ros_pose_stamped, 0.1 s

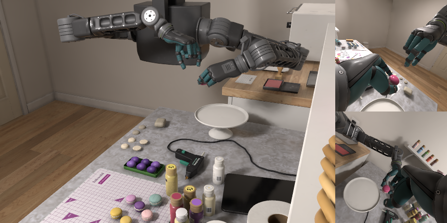R 322 219 294, 10 27 -96, 9 95 28, 29, tips 15 16 124, 15 77 125, 6 43 74, -10 40 66. L 343 280 242, -30 -67 -68, -86 50 -11, 18, tips 14 -23 124, 15 -66 125, 6 -45 63, -10 -44 56. Base. Camera 1382 613 637, -82 -38 -43, -41 91 -3
right_pose: {position: {x: 0.3222, y: 0.2187, z: 0.2941}, orientation: {x: 0.053, y: 0.988, z: 0.141, w: 0.041}}
right_gripper: {position: 0.0292}
right_thumb: {thumb_x: 0.0149, thumb_y: 0.0162, thumb_z: 0.1244}
right_index: {index_x: 0.0152, index_y: 0.0775, index_z: 0.1254}
right_middle: {middle_x: 0.0063, middle_y: 0.0433, middle_z: 0.0737}
right_ring: {ring_x: -0.0101, ring_y: 0.0398, ring_z: 0.0663}
left_pose: {position: {x: 0.3430, y: 0.2798, z: 0.2418}, orientation: {x: 0.437, y: -0.806, z: 0.241, w: 0.319}}
left_gripper: {position: 0.0177}
left_thumb: {thumb_x: 0.0144, thumb_y: -0.0225, thumb_z: 0.1241}
left_index: {index_x: 0.0149, index_y: -0.0657, index_z: 0.1249}
left_middle: {middle_x: 0.0064, middle_y: -0.0447, middle_z: 0.0627}
left_ring: {ring_x: -0.0100, ring_y: -0.0435, ring_z: 0.0555}
base: {forward: 0.0000, left: 0.0000, turn_left: 0.000}

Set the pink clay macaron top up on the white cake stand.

right_pose: {position: {x: 0.3163, y: 0.1841, z: 0.2921}, orientation: {x: 0.053, y: 0.988, z: 0.140, w: 0.039}}
right_gripper: {position: 0.0293}
right_thumb: {thumb_x: 0.0150, thumb_y: 0.0154, thumb_z: 0.1244}
right_index: {index_x: 0.0152, index_y: 0.0778, index_z: 0.1254}
right_middle: {middle_x: 0.0063, middle_y: 0.0433, middle_z: 0.0738}
right_ring: {ring_x: -0.0101, ring_y: 0.0397, ring_z: 0.0663}
left_pose: {position: {x: 0.3273, y: 0.2977, z: 0.2217}, orientation: {x: 0.408, y: -0.805, z: 0.244, w: 0.356}}
left_gripper: {position: 0.0022}
left_thumb: {thumb_x: 0.0158, thumb_y: -0.0329, thumb_z: 0.1222}
left_index: {index_x: 0.0163, index_y: -0.0553, index_z: 0.1223}
left_middle: {middle_x: 0.0063, middle_y: -0.0448, middle_z: 0.0627}
left_ring: {ring_x: -0.0100, ring_y: -0.0436, ring_z: 0.0556}
base: {forward: 0.0000, left: -0.0001, turn_left: 0.000}
